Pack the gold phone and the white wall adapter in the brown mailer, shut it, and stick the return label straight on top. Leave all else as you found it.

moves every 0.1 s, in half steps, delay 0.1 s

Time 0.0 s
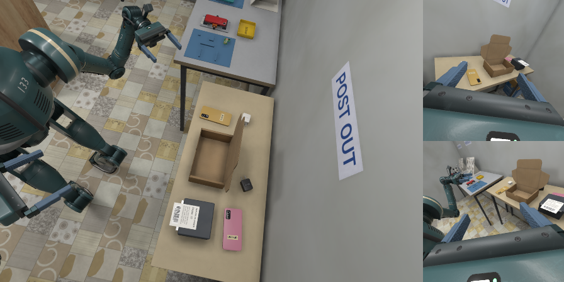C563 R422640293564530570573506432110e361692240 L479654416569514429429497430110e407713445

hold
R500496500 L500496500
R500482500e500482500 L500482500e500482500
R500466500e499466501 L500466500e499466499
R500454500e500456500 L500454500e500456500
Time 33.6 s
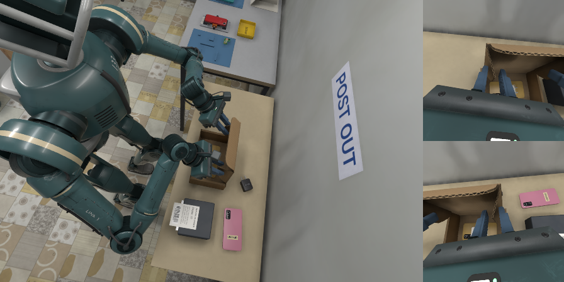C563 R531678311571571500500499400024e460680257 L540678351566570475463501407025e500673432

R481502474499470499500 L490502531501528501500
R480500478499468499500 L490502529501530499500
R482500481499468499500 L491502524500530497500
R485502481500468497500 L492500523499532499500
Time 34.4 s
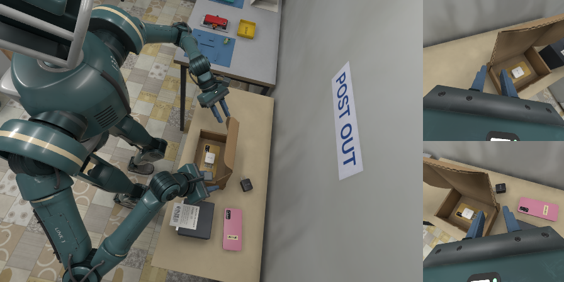C563 R524678300565570530543499410045e440672235 L537678363550568447426502432035e486665460

R494498478515504528500 L506496511494534489540
R495498479518510533500 L509496508494534486500
R497498480518510533500 L510496507494534486500
R498496482516510532500 L510494504494534486500
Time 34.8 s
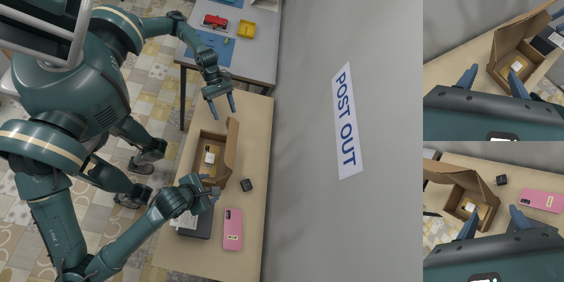C563 R522678295552576539542517411072e439668233 L538678366540562433412507454071e480660467

R501496482516510532500 L511494502494534486500
R502494483516510532500 L511494502494534486500
R504494484516508532500 L510494501494534486500
R507494487518508533500 L510494498494536486500
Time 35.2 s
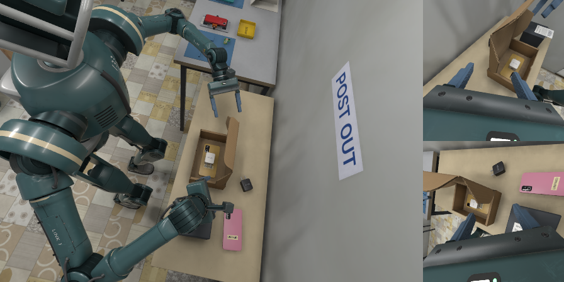C563 R522677291535581546528538412084e444666234 L541676367527555421404515478084e480659468

R508492488518510533500 L510496495492536485500
R512492490515510534500 L511494497494534483500
R513492493515510534500 L508494497495534485500
R514492497516510532500 L510494495494534486500
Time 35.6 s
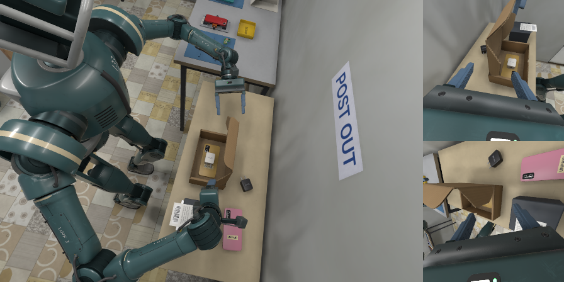C563 R524675288518582555510554417084e451664236 L543675367510548413403525503084e483663464

R516492498516510532500 L511494494494534486500
R516492504516510532500 L510494493495534485500
R516492507516510532500e535484519 L507494493495534485500
R514494508516508532500e529478513 L507496493495534487500
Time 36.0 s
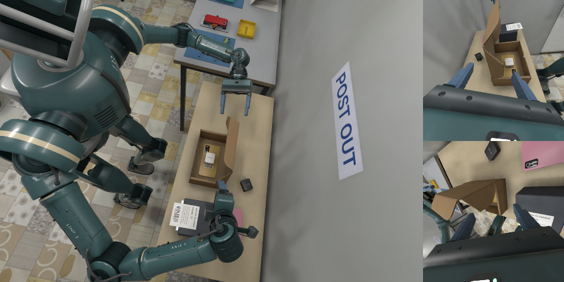C563 R528673288502576565489564424084e459662241 L545673366492544411410536526084e489666456

R514494511516510532500e529482516 L508496491495534487500
R515494514516510532500e526482516 L505496489494534486500
R513494518518510531500e524484515 L502496489494534486500
R511496521516510532500 L501496490494534486500
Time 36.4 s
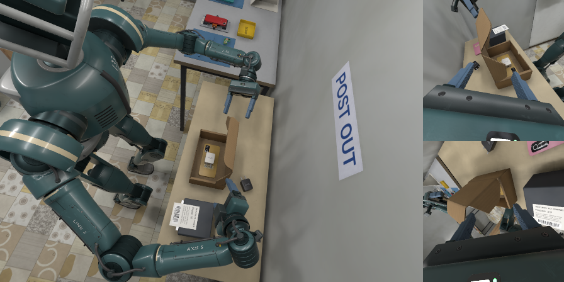C563 R531672290489566574467568434084e465658244 L546672364473542413424546546084e497666446

R509498522516510532500 L500496489494534486500
R506498522516510532500 L498498487494534486500
R505498524518510531500 L495498487495532487500
R502502530515506525500 L495498490497524489500
